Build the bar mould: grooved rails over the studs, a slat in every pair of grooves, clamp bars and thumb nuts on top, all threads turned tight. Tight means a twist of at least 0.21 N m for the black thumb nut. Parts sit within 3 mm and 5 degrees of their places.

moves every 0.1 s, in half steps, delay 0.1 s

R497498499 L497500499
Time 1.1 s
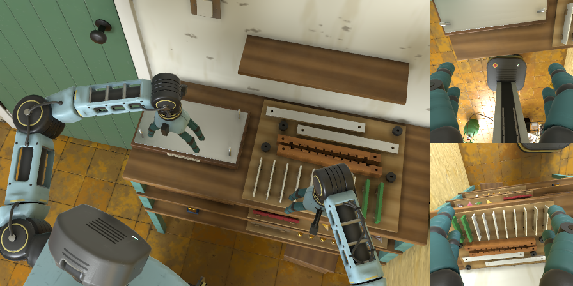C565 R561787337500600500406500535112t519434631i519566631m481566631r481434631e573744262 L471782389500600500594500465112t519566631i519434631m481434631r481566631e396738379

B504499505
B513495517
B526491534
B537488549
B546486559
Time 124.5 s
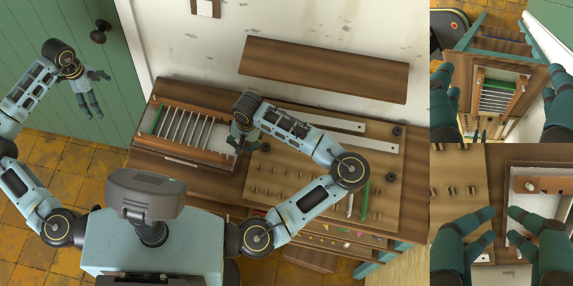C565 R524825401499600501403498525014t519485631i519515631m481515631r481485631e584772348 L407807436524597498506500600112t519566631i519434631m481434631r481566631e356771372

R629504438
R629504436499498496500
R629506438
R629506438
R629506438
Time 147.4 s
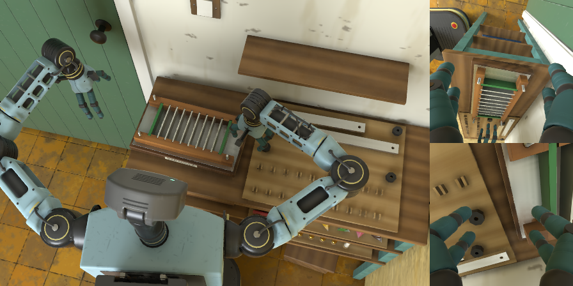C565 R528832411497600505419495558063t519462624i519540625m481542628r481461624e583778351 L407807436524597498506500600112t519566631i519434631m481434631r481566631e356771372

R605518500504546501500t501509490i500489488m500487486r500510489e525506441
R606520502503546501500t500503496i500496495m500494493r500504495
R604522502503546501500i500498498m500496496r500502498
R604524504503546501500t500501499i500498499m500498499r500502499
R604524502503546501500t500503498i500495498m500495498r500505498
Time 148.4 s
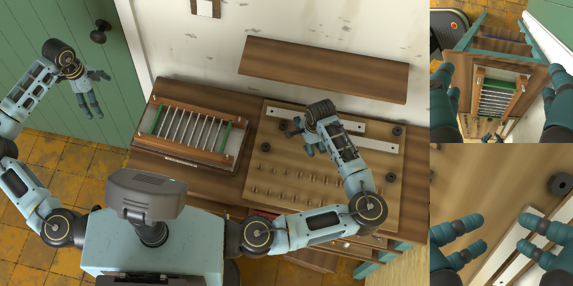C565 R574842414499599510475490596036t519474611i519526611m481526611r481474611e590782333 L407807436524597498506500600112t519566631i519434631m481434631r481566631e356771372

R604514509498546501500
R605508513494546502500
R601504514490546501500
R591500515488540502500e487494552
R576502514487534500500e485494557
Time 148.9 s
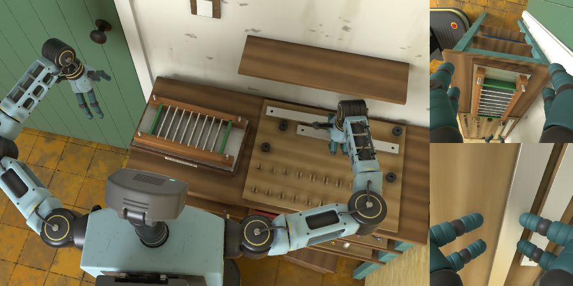C565 R597845416500600506510494599037t519474611i519526611m481526611r481474611e589782338 L407807436524597498506500600112t519566631i519434631m481434631r481566631e356771372

R549512509491522499500e487498546
R525520507493512498500e489504533
R507518502e493504519
hold
hold
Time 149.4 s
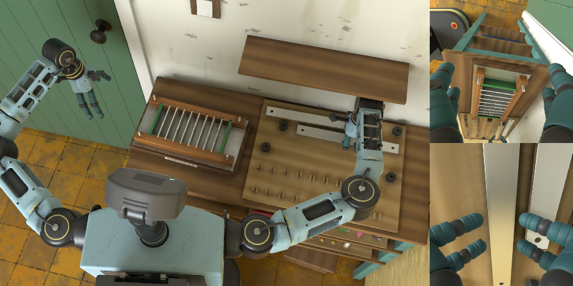C565 R606848418499600500523501597037t519474611i519526611m481526611r481474611e587782344 L407807436524597498506500600112t519566631i519434631m481434631r481566631e356771372

hold
hold
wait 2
R496496499
hold
hold
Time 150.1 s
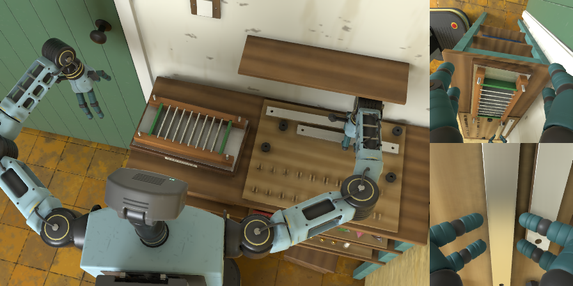C565 R605848418500600500522500597037t519474611i519526611m481526611r481474611e587782344 L407807436524597498506500600112t519566631i519434631m481434631r481566631e356771372

hold
R499506498502502499500
R501514497
R501518497
R499518498t500503498i500497498m500497498r500503498
R497512499
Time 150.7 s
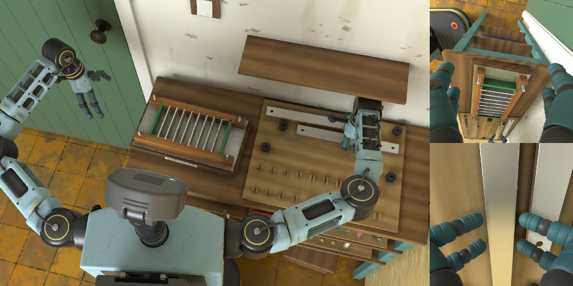C565 R605850418500600500523500597037t519474611i519526611m481526611r481474611e587783344 L407807436524597498506500600112t519566631i519434631m481434631r481566631e356771372

R497506499t500503499i500496499r500503499
Rt500505500i500495500m500496500r500505500
Rt500505500i500495500m500495500r500505500
Rt500500499i500495500m500495500r500503500
Rt500502498i500497498m500497498r500502498
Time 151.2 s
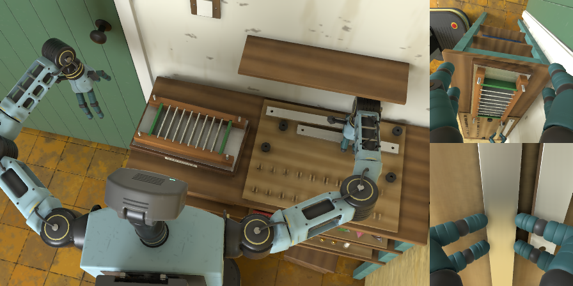C565 R605852418500600500523500597026t519479610i519521609m481522610r481479609e586783344 L407807436524597498506500600112t519566631i519434631m481434631r481566631e356771372

Rt500504498i500495497m500495497r500505497
Rr500505497
Rt500504499i500495498m500496498r500505498
Ri500494497m500495497r500506497
R499500498t500504498m500494497
Rt500505498i500493496r500507497
R499498498t500505497i500492495m500493496r500508496
R499494498
R499484498t500506497i500491495m500491495r500509495
R495474497502500499500i500490494
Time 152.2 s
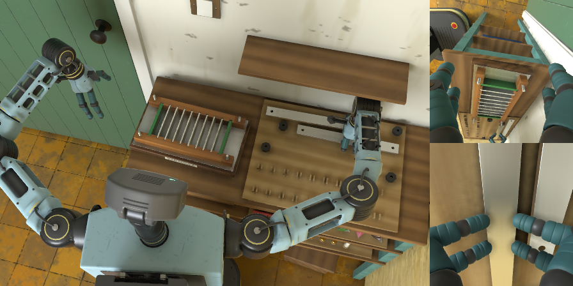C565 R605851418500600500523500597022t519481608i519519609m481519608r481481608e587783344 L407807436524597498506500600112t519566631i519434631m481434631r481566631e356771372

R480462496508500499500t500507496m500490494r500510494
R458458493513500500500i500489493
R424460491520500502500t500508495i500488492m500489493r500511493
R394466492524500503500
R375470496525498505500i500487492m500487492r500512492
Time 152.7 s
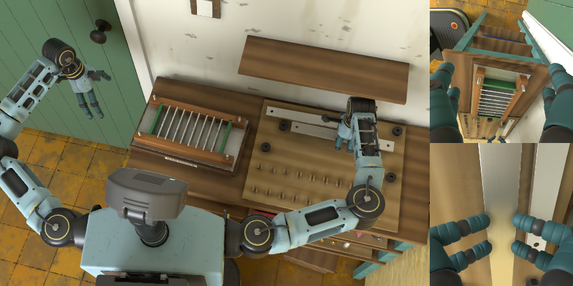C565 R597845417500600509523492597022t519481608i519519609m481519609r481481608e589782338 L407807436524597498506500600112t519566631i519434631m481434631r481566631e355771372

R365472499521498506500t500509494i500486490m500487491r500513491
R365470505514498506500
R365468510510500505500
R365466512508500504500
R366466514505500503500e489486550 Le503500501
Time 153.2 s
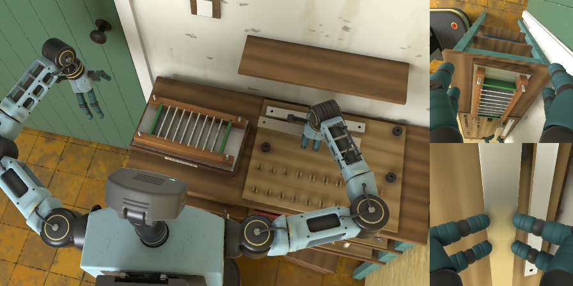C565 R569838419498598522523479595022t519481608i519519609m481519609r481481608e590782332 L407807436524597498506500600112t519566631i519434631m481434631r481566631e356771372

R366466516504500501500
R367466517502500499500
R366468520499502498500t500508497i500488493m500490495r500511494
R366472522499502496500t500506498i500494500m500495500r500506500
R371474523499502496500t500501503i500503508m500502508r500498508
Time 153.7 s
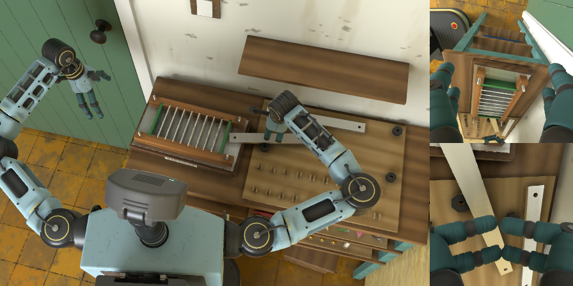C565 R541832423499597523524478594000t519490605i519506601m481507601r481493601e586778345 L407807436524597498506500600112t519566631i519434631m481434631r481566631e356771372

R408482515499502498500t500501504i500502508m500501507r500499507
R452490507t500502503i500500506m500500505r500500505
Rt500504501i500498503m500497502r500503502
Rt500505500i500497501m500496501r500504501
R501500497500500500500t500503498i500495497m500495497r500505497
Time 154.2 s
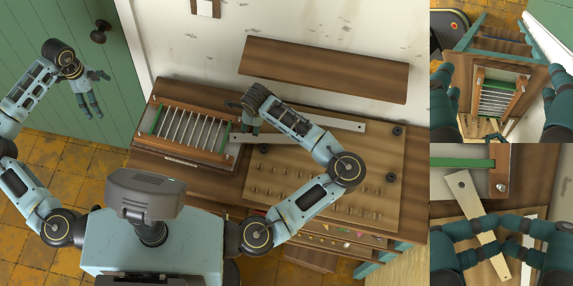C565 R526829426501597523525478594000t519493609i519506609m481507610r481494609e579776358 L407807436524597498506500600112t519566631i519434631m481434631r481566631e356771372

R509506495498498501500t500503498i500495497
R522514489496492501500i500496498m500497498r500503498
R532520483496490501500t500499499i500500499m500500499r500500499
R536522482494488502500t500490501i500510501m500510501r500490501
R536520482494488500500t500485502i500519502m500518502r500481502
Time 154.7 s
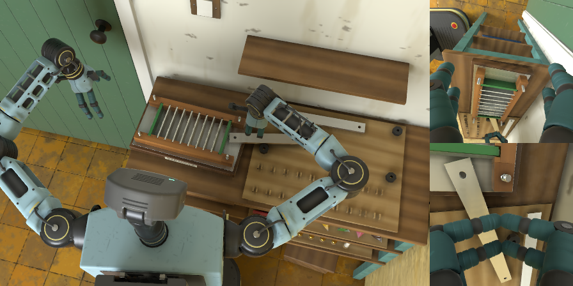C565 R530831424500598521521480596000t519493609i519506609m481507609r481493609e581777356 L407807436524597498506500600112t519566631i519434631m481434631r481566631e356771372

R535520485494488500500t500483502i500519502m500518502r500482502
R533520485494490500500
R533520485494490502500t500494500m500506500r500494500
R533518485492490502500
R534518487492488502500
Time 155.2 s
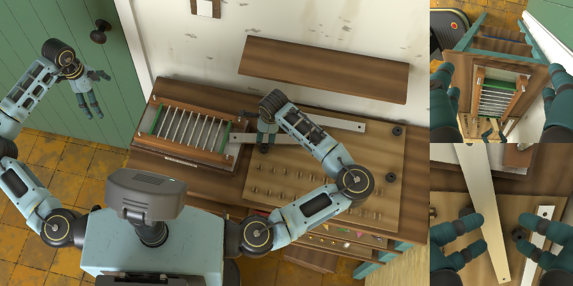C565 R538836421497599516513485598036t519474611i519526611m481526611r481474611e584780350 L407807436524597498506500600112t519566631i519434631m481434631r481566631e356771372

R534518489490488501500
R534518489490488501500
R534516489488488502500
R537516490487488504500
R536514493487490504500
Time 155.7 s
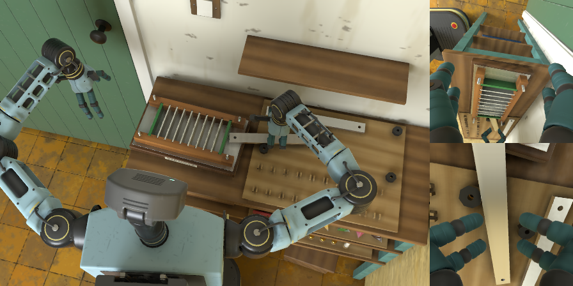C565 R544840418494600508504492600037t519474611i519527611m481526611r481474611e585781347 L407807436524597498506500600112t519566631i519434631m481434631r481566631e356771372

R532512494487490504500
R522508495
R511504496494496500500
hold
hold
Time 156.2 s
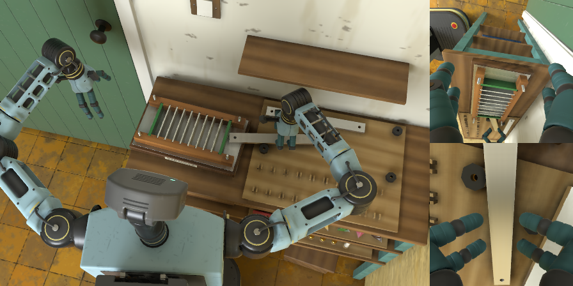C565 R550842417492600500499500600037t519474611i519527611m481526611r481474611e585782347 L407807436524597498506500600112t519566631i519434631m481434631r481566631e356771372

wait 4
R502500499
hold
hold
hold
R499510496
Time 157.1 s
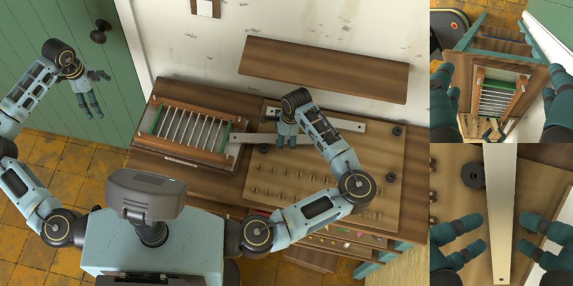C565 R550843418492600500499500600037t519474611i519527611m481526611r481474611e585782348 L407807436524597498506500600112t519566631i519434631m481434631r481566631e356771372

R497522497502500499500
R497530497
R497530497t500503498i500497498m500497498r500503498
R499522496
R499512498t500503498
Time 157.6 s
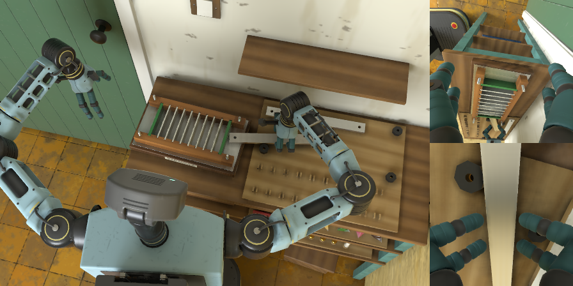C565 R550848417492600500499500600034t519475610i519525610m481525610r481475610e585783348 L407807436524597498506500600112t519566631i519434631m481434631r481566631e356771372

Rt500505499i500497499m500497499r500504499
Rt500505500i500496500m500495500r500505500
R499500498t500505501i500495500m500495500r500505500
Rt500499500i500495500m500495500r500505500
Rt500501499i500497498m500497498r500502498
